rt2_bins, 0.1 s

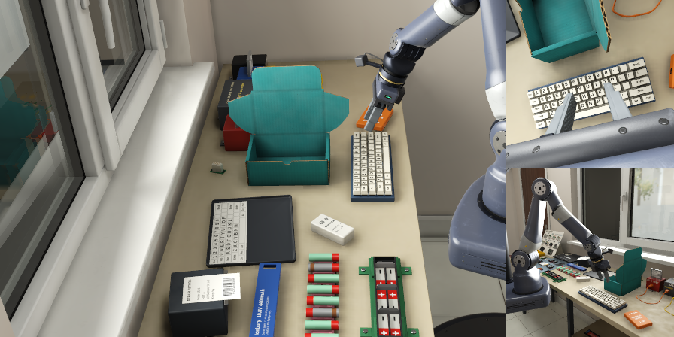R 456 -138 131, 37 14 -92, 38 -93 1, 43. Base. Camera -133 1373 1057, 45 -71 -54, -87 -48 -9

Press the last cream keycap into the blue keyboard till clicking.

0 125 140 133 128 128 128 72 128 128 128
